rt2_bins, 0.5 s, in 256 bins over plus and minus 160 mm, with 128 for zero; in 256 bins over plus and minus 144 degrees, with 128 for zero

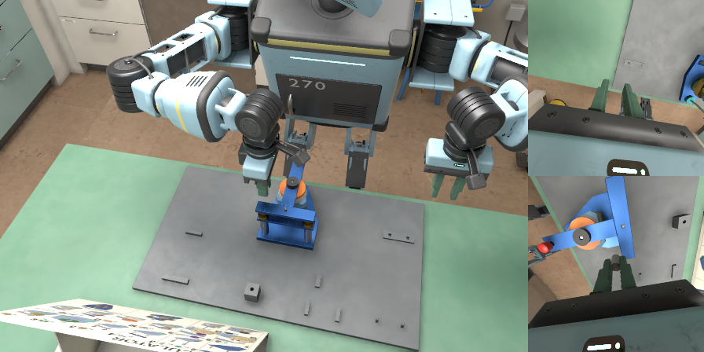R 449 -83 1060, 0 0 -100, 100 -2 0, 14. L 409 279 1083, 1 0 -100, 0 -100 0, 26. Base. Camera 1042 96 1843, -61 -18 -77, -23 97 -5

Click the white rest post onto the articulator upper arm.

0 147 164 131 128 128 128 255 128 128 128 128 128 128 196 128 128 128
